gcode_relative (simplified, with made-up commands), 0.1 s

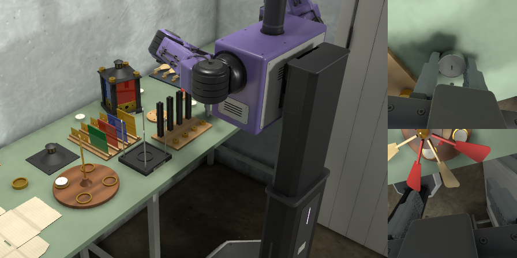R 330 -430 270, 0 0 -100, 0 -100 0, 94. L 371 -147 19, 0 0 -100, -55 -83 0, 37. Base. Camera -627 1095 986, 55 -62 -55, -74 -67 2

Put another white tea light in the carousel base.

T2 G91 G1 X0.1 Y-0.1 Z3.0 A0.0 B0.0 C0.0 S35.0
